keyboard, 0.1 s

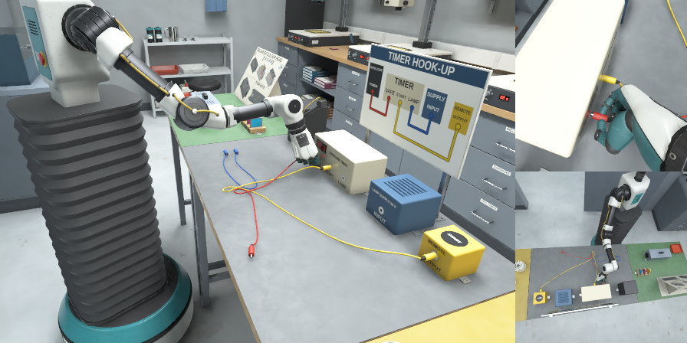R 200 536 1122, 28 80 54, 26 47 -84, 1, tips 15 35 106, 18 57 109, 7 45 63, -10 44 55, -22 42 51. Base. Camera 567, 1 46 89, 100 -1 0

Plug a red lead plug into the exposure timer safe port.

> d2 w1 x1 thumb 1 2 -2 index 1 -2 -2
